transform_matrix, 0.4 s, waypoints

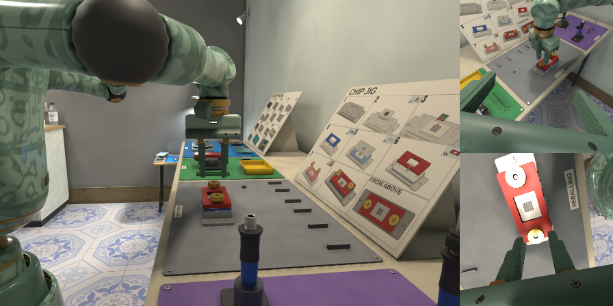R 493 -263 71, 1 -1 -100, -93 38 -1, 33. L 399 -8 280, 38 -78 -50, -93 -31 -21, 110. Camera 266 -801 220, 44 88 -18, 90 -44 2
right matrix: -0.380 -0.925 0.006 0.493 -0.925 0.380 -0.007 -0.263 0.004 -0.009 -1.000 0.071; gripper: 0.033
left matrix: -0.007 -0.927 0.375 0.399 -0.539 -0.313 -0.782 -0.008 0.842 -0.207 -0.497 0.280; gripper: 0.110

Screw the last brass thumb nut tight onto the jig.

right matrix: -0.047 -0.984 0.171 0.477 -0.998 0.039 -0.052 -0.262 0.045 -0.173 -0.984 0.132; gripper: 0.075
left matrix: -0.007 -0.927 0.376 0.399 -0.539 -0.313 -0.782 -0.008 0.843 -0.208 -0.497 0.280
